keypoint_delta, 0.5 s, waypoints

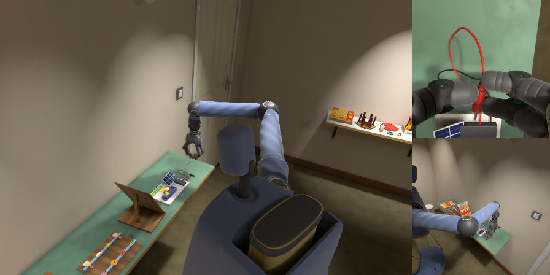R -21 1043 1597, -1 100 0, 87 1 -48, 2, tips 0 -14 159, 15 9 160, -15 11 161. Base. Camera 1950, 3 49 87, 100 -7 0

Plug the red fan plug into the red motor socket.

R483499452516501506486501493t500504498i500496498m500496498 B500500500
